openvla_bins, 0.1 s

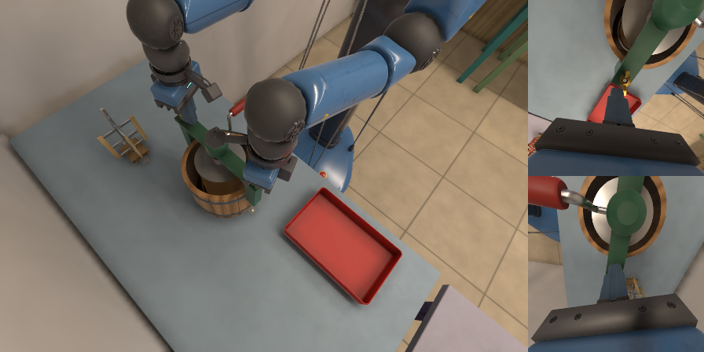R -167 -132 571, -5 41 91, -39 83 -40, 0. L 1 14 513, -5 42 91, 38 -83 40, 0. Base. Camera 739, 5 -42 -91

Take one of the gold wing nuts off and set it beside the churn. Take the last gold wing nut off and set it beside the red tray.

128 128 128 128 128 128 1 128 128 128 128 128 128 1 128 128 128
